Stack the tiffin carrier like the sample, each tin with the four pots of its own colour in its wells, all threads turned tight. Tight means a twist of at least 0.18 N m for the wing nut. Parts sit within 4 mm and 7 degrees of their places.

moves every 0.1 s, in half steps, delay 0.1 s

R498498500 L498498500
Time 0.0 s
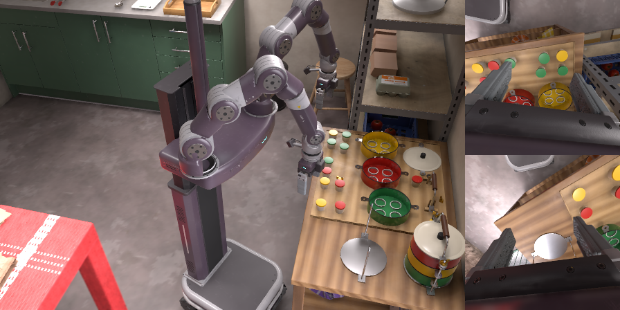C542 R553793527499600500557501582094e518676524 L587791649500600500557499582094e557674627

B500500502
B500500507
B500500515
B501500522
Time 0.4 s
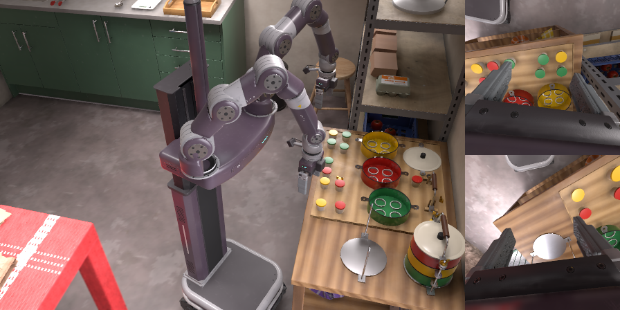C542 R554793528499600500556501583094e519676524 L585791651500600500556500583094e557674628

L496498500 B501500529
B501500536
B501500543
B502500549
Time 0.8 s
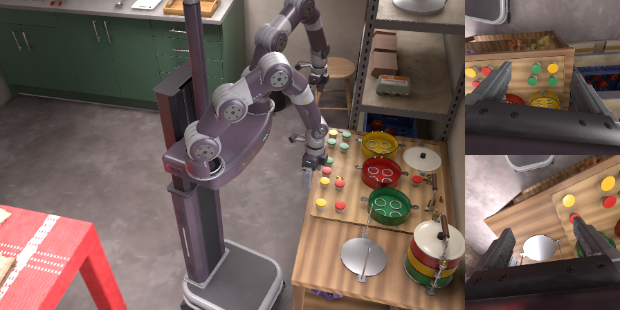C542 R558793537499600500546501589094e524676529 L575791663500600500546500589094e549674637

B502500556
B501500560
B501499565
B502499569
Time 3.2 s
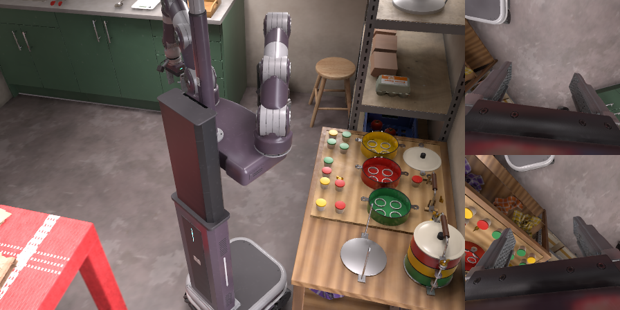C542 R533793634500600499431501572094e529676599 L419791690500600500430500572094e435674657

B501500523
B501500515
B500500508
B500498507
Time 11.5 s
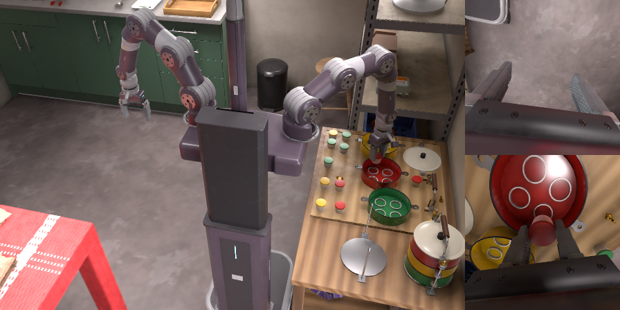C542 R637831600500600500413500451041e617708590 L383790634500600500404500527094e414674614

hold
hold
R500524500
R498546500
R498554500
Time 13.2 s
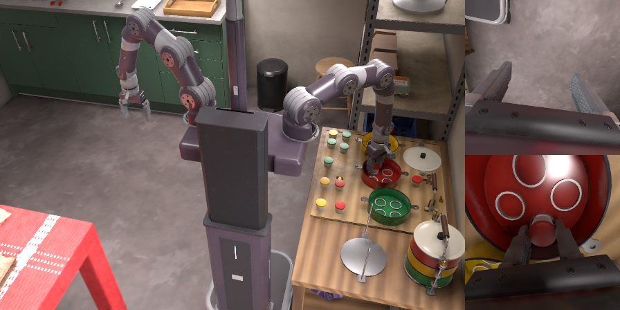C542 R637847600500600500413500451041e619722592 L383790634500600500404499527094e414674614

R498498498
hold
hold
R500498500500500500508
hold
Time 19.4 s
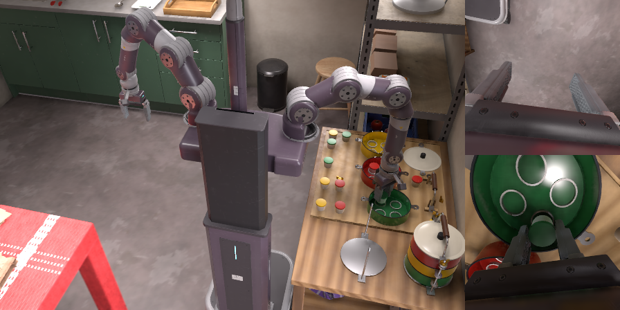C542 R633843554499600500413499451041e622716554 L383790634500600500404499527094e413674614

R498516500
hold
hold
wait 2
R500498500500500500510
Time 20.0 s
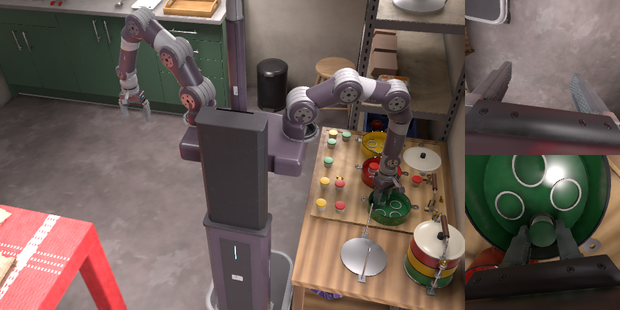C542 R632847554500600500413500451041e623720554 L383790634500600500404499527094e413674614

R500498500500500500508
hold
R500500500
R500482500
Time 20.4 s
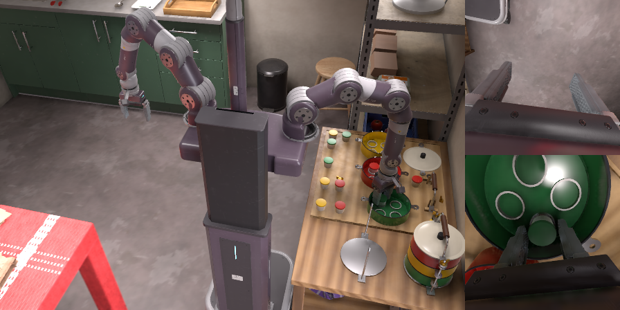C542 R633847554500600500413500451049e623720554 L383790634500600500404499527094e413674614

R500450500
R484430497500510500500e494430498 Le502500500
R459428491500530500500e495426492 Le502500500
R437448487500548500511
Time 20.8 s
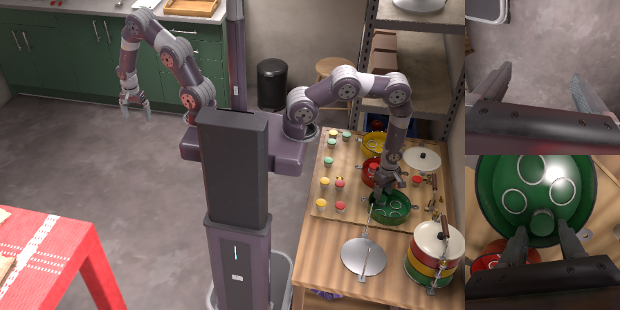C542 R630836553500600500410500456049e621707554 L383790634500600500404499526094e413674614

R421484484502560500500
R411510483502568502500
R411518483500568502500
R413518482500566500500
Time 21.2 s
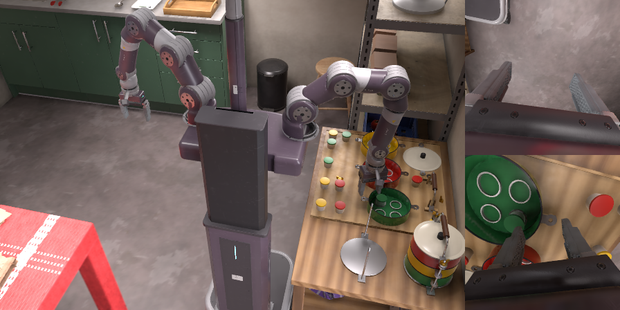C542 R613833550500600501400500500060e618707549 L383790634500600500404500527094e413674614

R411516481500568500500
R417514484500562502500
R429514487500554502500e509540461 Le502500500
R451510490500538500500
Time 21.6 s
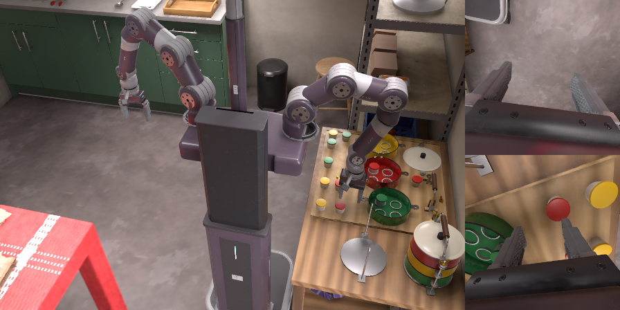C542 R597836547500600500409500542060e617712542 L383790634500600500404499527094e413674614

R478504496
hold
hold
hold
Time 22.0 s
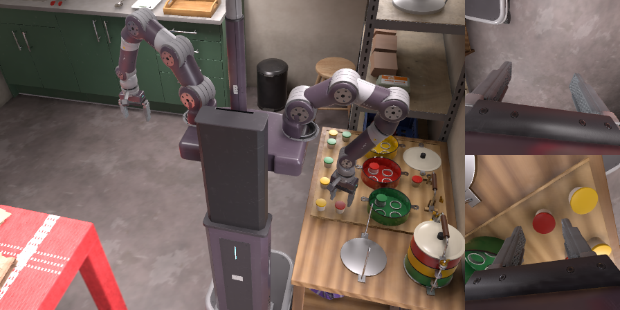C542 R590837546500600500418500557060e618716538 L383790634500600500404499526094e413674614

hold
hold
R502500500
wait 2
R500522502
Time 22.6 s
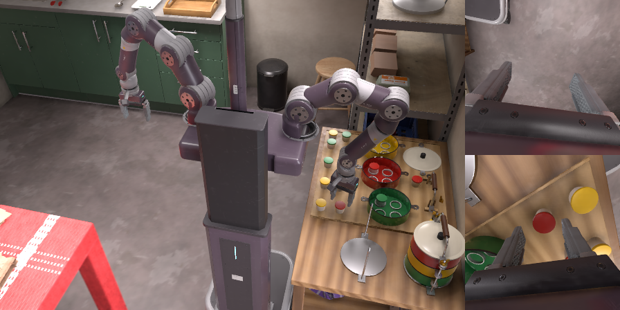C542 R590837546500600500418500557060e618716538 L383790634500600500404500527094e413674614

R500544504
R500548504
R500540504
R500524504
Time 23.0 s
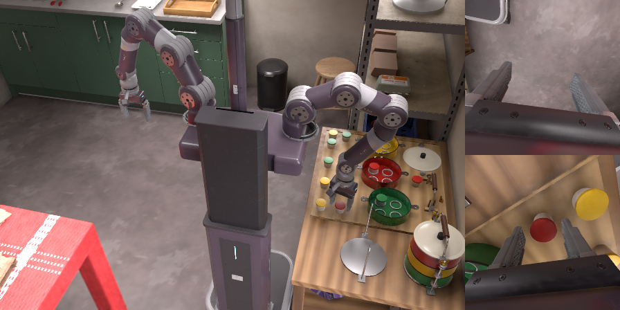C542 R590846547500600500418500557060e619724539 L383790634500600500404500527094e413674614

hold
hold
hold
hold
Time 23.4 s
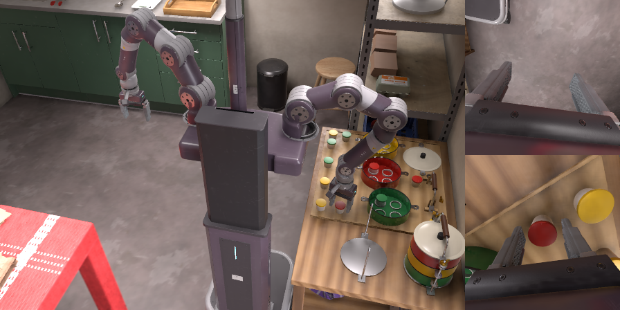C542 R590848547500600500418500557060e619727539 L383790634500600500404500527094e413674614

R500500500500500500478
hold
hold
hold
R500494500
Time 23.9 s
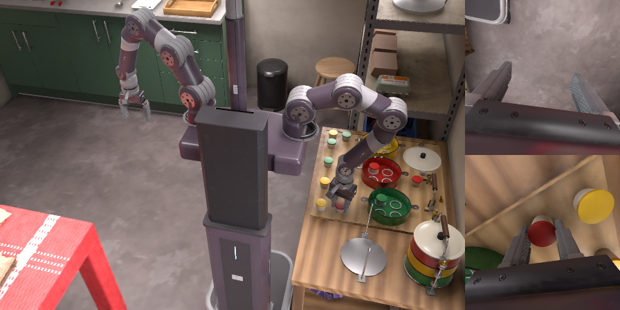C542 R590848547500600500418500557041e619727539 L383790634500600500404500527094e413674614

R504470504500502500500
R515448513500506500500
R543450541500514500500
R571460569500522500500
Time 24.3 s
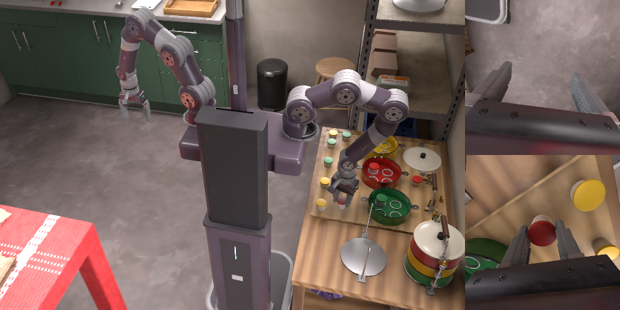C542 R593841549500600500420500560042e619721542 L383790634500600500404499527094e413674614

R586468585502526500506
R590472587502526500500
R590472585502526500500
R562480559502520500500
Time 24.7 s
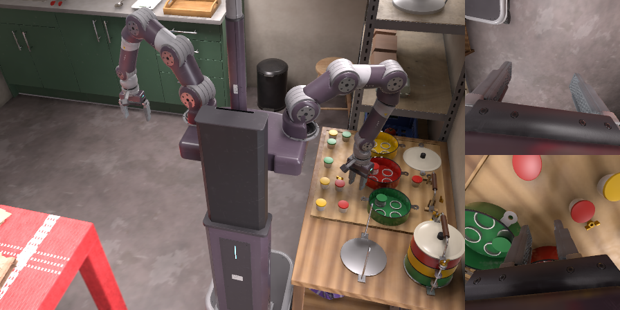C542 R611834566500600499432501574038e621709566 L383790634499600500404499527094e413674614

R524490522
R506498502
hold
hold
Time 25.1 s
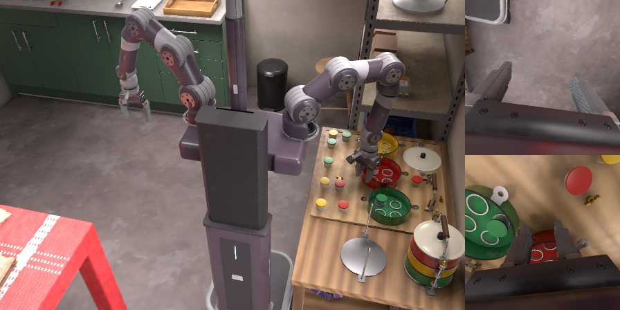C542 R617832571500600500437500578038e620705572 L383790634500600500404500527094e413674614

hold
R483502483500502500522
R463508461500506500500
R444512442500508500500
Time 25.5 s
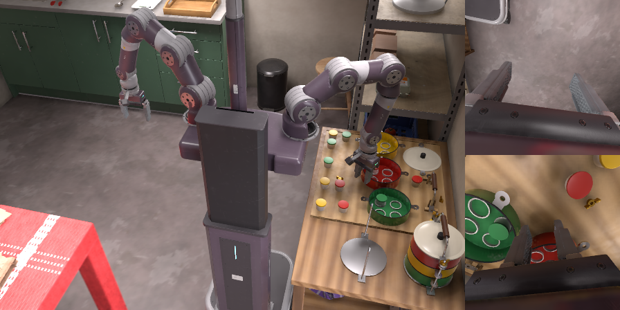C542 R614833569500600500438500579052e620706571 L383790634500600500404500527094e413674614

R435512431500508500500
R431514427500508500500
R433514429498510500500
R446510444498508500500
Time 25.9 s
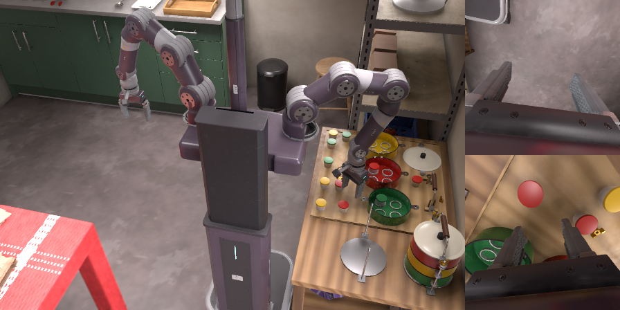C542 R599836553500600501444500583060e620713551 L383790634500600500404500527094e413674614

R461508461
R479504480498502500500
hold
hold
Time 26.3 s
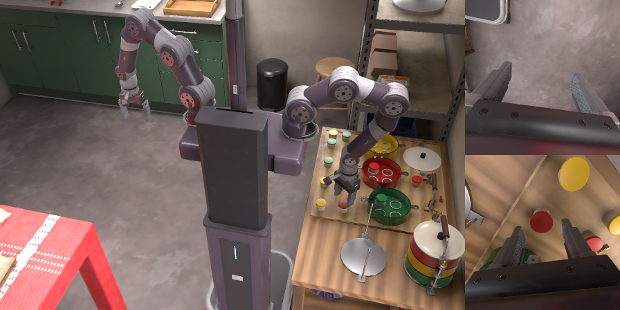C542 R593837548500600500446500584060e618715542 L383790634500600500404500526094e413674614

hold
R502522498
R504544498
R504548498
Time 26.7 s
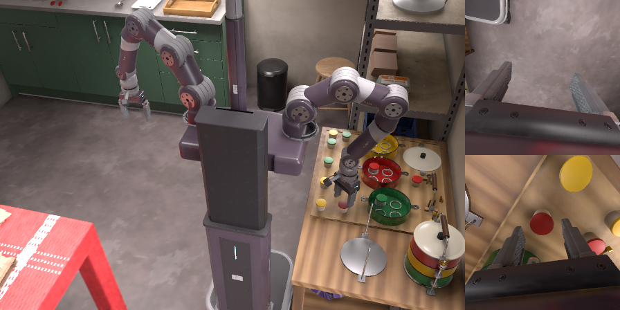C542 R593841548500600500446500584060e619717542 L383790634500600500404500527094e413674614

R504540498
R502522500
R500506500
hold
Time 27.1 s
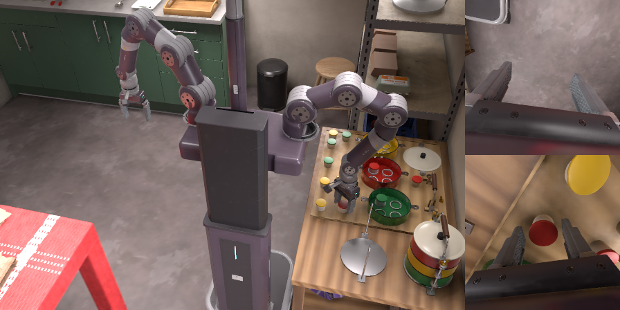C542 R594848548500600500446500584060e619726542 L383790634500600500404499527094e413674614

hold
R500500500500500500478
hold
hold
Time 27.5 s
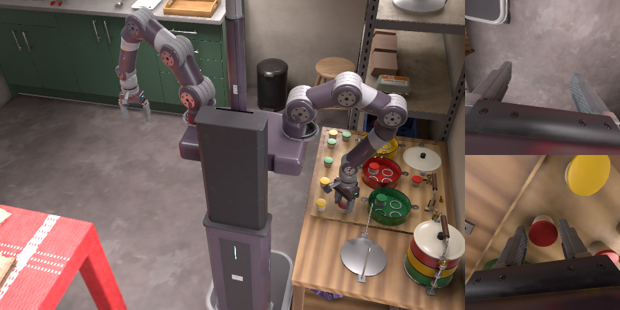C542 R594848548500600500446500584041e619726542 L383790634500600500404500527094e413674614

hold
R500494502
R504472504
R513450513
R539450539
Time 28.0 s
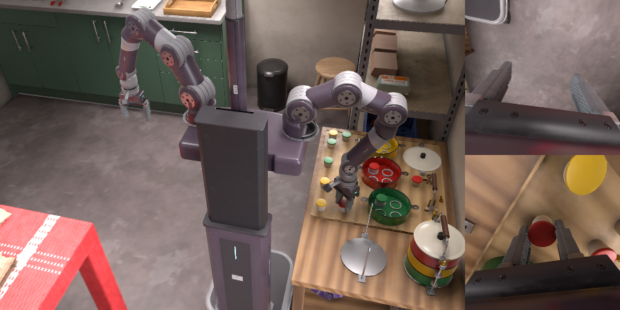C542 R594845548500600500446500584041e619723543 L383790634500600500404499527094e413674614

R563458567500502502500
R578468582502504502500
R582470586502504500500
R584470586502504500500
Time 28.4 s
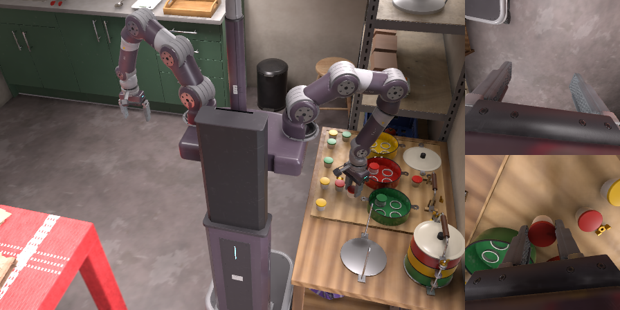C542 R606836560500600499447501585041e621711561 L383790634500600500404499527094e413674614

R582472582
R580472580502502500500
R575476576502504498500
R558494556
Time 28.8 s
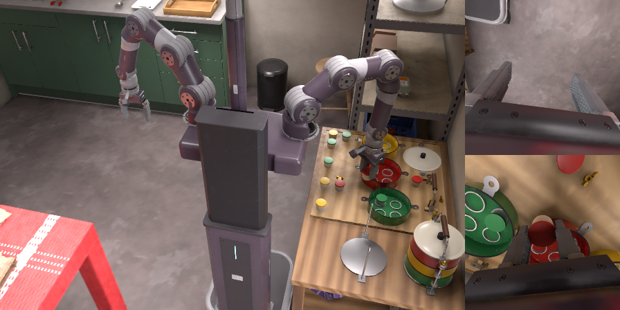C542 R626830579500600500450500586041e618703579 L383790634500600500404499527094e413674614

R536512535
R517514515500500500500
R506504504
hold
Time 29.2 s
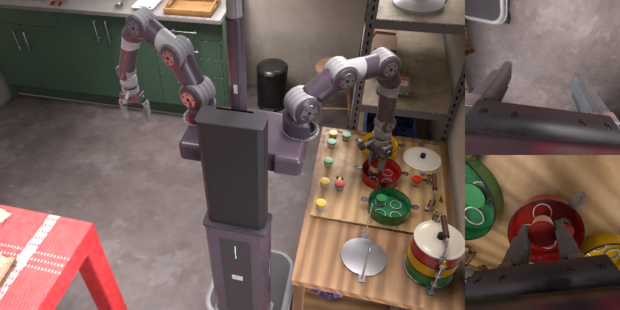C542 R633832586500600500451500587041e619706582 L383790634500600500404499527094e413674614

hold
hold
hold
R500522498
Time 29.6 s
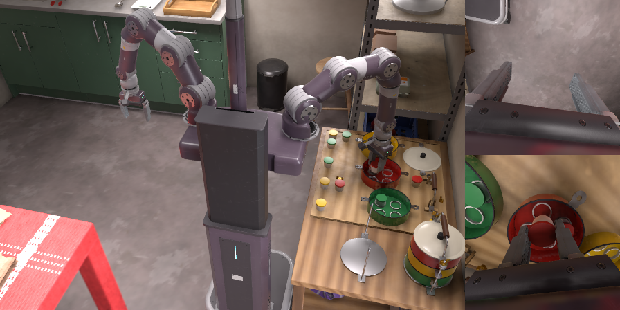C542 R633831586500600500451500587041e619706582 L383790634500600500404500527094e413674614

R498546498
R498554498
R500550498
R500542498
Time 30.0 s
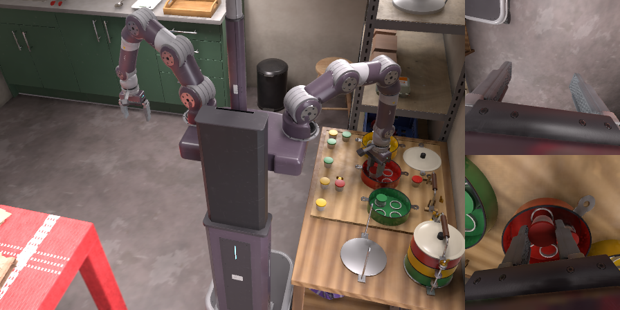C542 R633841586500600500450500587041e620713582 L383790634500600500404500527094e413674614

R498532498
R498516498
hold
hold
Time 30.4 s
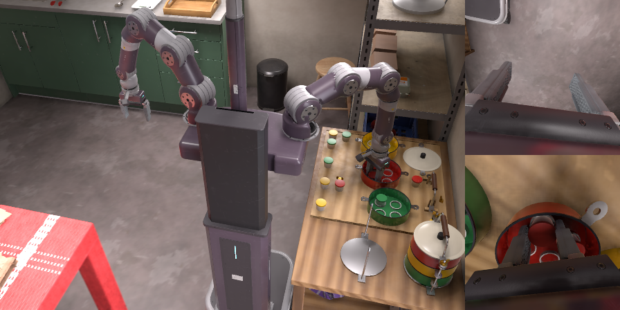C542 R632847585500600500450500587041e621720582 L383790634500600500404500527094e413674614

R500498500
R500500500500500500510
R500500500500500500508
hold
hold
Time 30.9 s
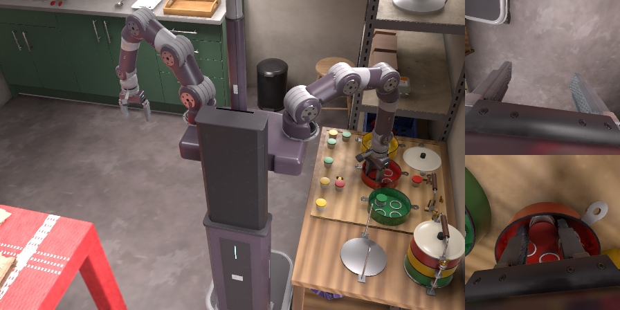C542 R632847586500600500451500587049e621721582 L383790634500600500404500527094e413674614

R500494498
R500470498
R496442502
R475426512
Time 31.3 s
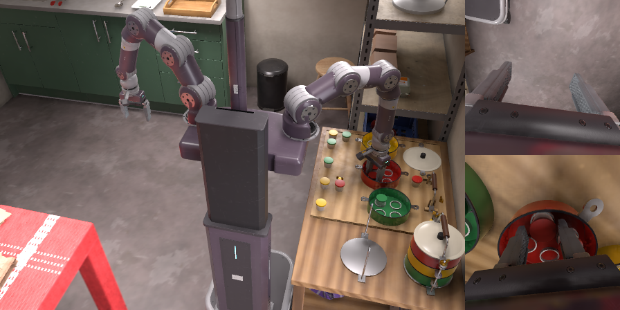C542 R633843586500600500451500587049e621718582 L383790634499600500404499527094e413674614

R452428527500498500511
R427460545
R406498557500498502500
R397516563500496502500e458512587 Le502500500
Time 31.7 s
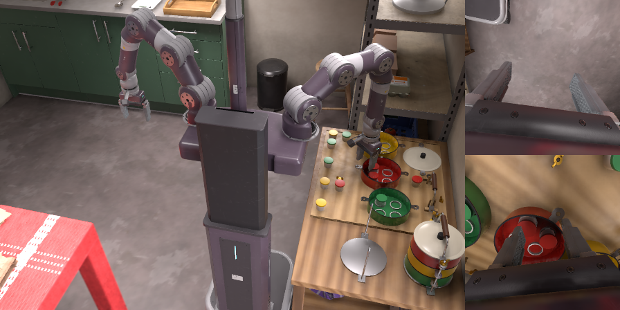C542 R618832595500600500450500586060e612705592 L383790634500600500404499526094e413674614

R399518563
R399518561502496500500
R404518553
R423514542502498502500
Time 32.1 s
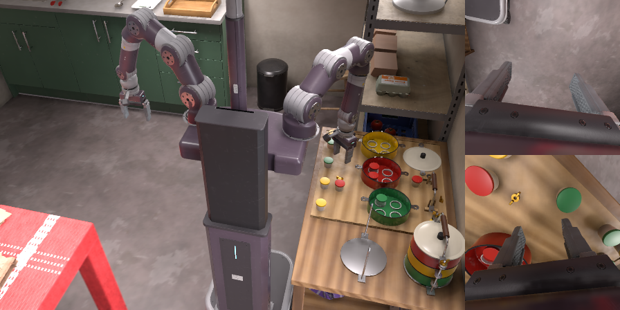C542 R600835607501600499447501585060e603708607 L383790634499600500404499527094e414674614

R444510530502498502500
R471506516502498502500
R492502505
R500500500
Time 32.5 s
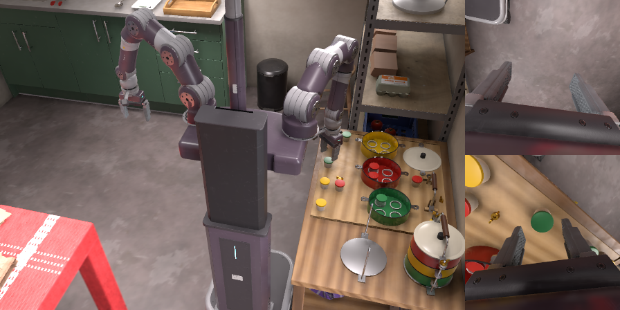C542 R589837612500600500447500585060e593710617 L383791634500600500404500527094e413674614

hold
R500502498
R502522498
R502542498
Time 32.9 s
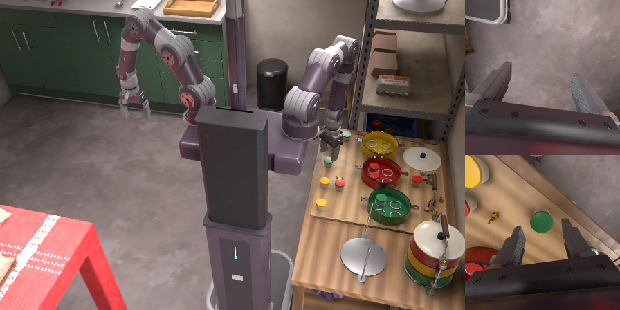C542 R590838613500600500447500584060e593710617 L383790634500600500404500527094e413674614

R502546496
R502540496500498500500
R502524498
R500506498
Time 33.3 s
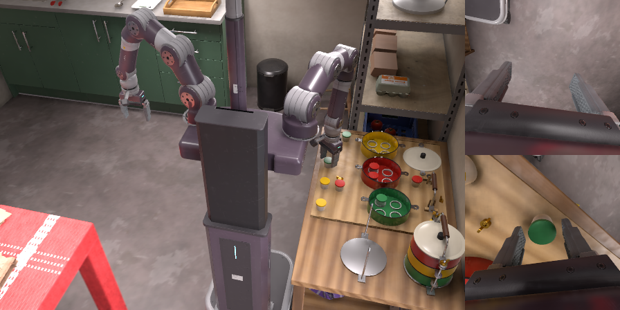C542 R590848612500600500446500584060e594721618 L383790634500600500404500527094e413674614

hold
hold
hold
hold
R500500498500500500478
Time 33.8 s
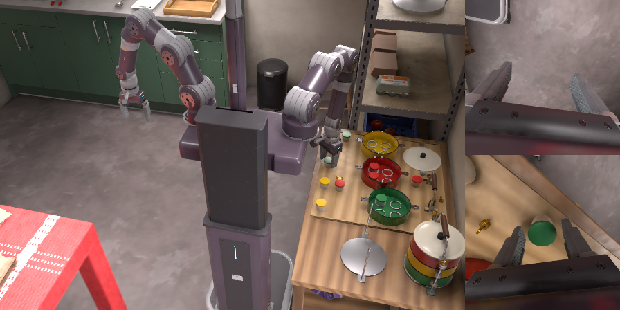C542 R590848612500600500446500584060e594721618 L383791634500600500404500527094e413674614

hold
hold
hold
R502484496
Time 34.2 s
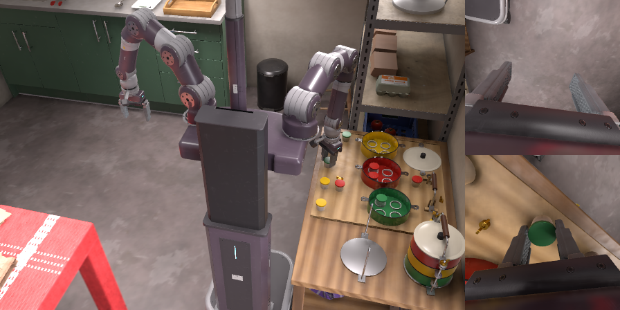C542 R590848612500600500446500584041e594721618 L383791634500600500404500527094e413674614

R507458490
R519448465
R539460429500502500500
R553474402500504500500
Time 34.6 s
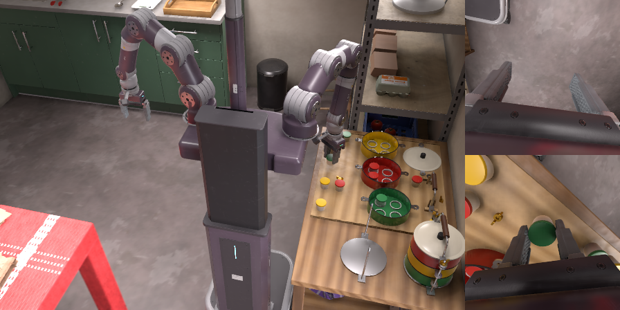C542 R594839605500600501446500584042e600712611 L383791634500600500404500527094e413674614

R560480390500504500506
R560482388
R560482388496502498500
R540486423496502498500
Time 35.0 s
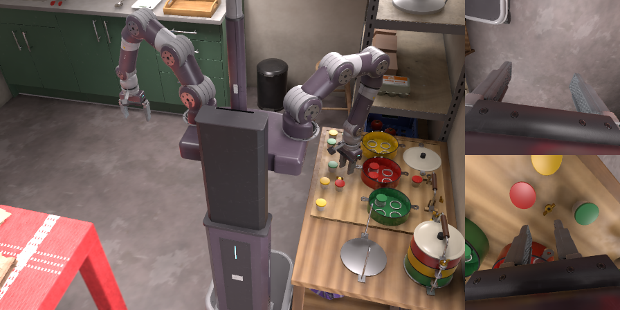C542 R605835585499600502448498585038e613710592 L383790634500600500404500527094e413674614

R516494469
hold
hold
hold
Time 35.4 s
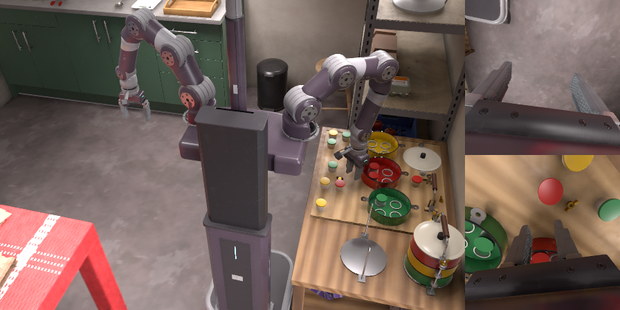C542 R608834578500600500448500586038e617708581 L383790634500600500404500526094e413674614

hold
hold
R489502519500500500522
R475504542
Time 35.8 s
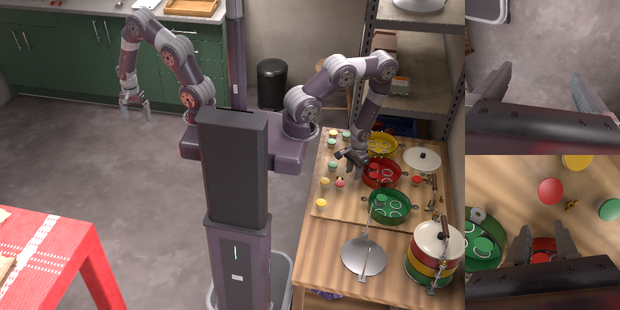C542 R608834578500600500448500586038e617708581 L383790634500600500404500527094e413674614

R463504565500498500500
R454506579
R452508583502498502500
R454508577502498502500
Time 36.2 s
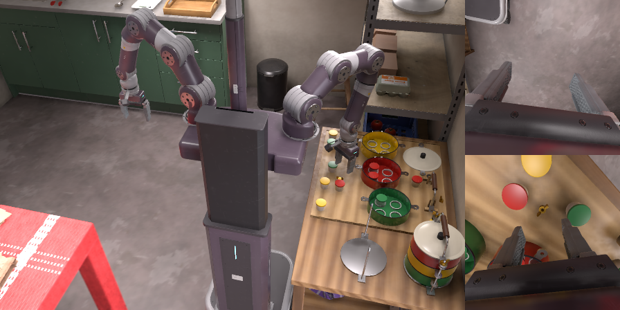C542 R599836595500600500447501585060e607710601 L383790634499600500404499527094e414674614

R463504561
R475502544502498500500
R486502521
hold
